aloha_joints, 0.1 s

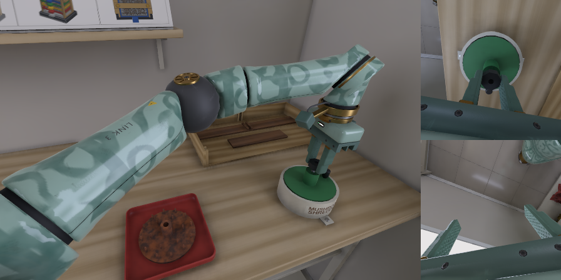R joints 125 15 64 106 18 127 6, 207 -580 1108, 0 0 -100, 0 100 0, 110. L joints 112 8 -91 55 -123 118 145, 623 72 994, 0 0 -100, 66 75 0, 29. Torso joints 241. Base. Head 37 33. Camera 180 53 1295, 67 50 -54, 60 -80 0
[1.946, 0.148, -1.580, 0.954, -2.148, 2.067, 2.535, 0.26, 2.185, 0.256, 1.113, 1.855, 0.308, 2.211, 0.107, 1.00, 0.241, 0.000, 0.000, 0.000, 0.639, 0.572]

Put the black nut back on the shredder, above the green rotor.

[1.939, 0.151, -1.579, 0.960, -2.147, 2.064, 2.540, 0.00, 2.184, 0.256, 1.113, 1.855, 0.309, 2.211, 0.107, 1.00, 0.241, 0.000, 0.000, 0.000, 0.639, 0.572]
